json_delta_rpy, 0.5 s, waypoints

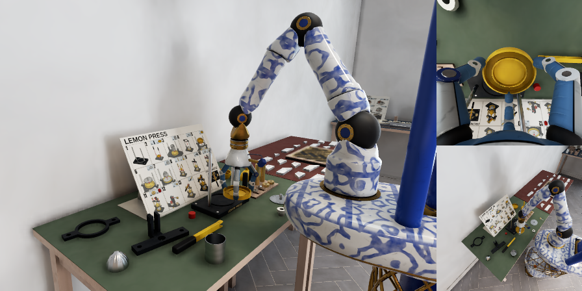R 404 -19 103, 0 0 -100, 70 72 0, 89, tips 0 -53 147, 46 26 147, -45 25 147. Base. Camera 96 870 493, 38 -89 -24, -92 -40 2

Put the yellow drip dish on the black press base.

{"arm": {"position": {"x": 79.2, "y": -64.8, "z": -36.2}, "rotation": {"roll": -0.2, "pitch": 0.3, "yaw": -0.4}, "grip": 0.53, "thumb": {"thumb_x": 0.0, "thumb_y": 15.2, "thumb_z": -1.7}, "index": {"index_x": -20.4, "index_y": -11.8, "index_z": -2.8}, "middle": {"middle_x": 19.3, "middle_y": -11.6, "middle_z": -3.0}}}
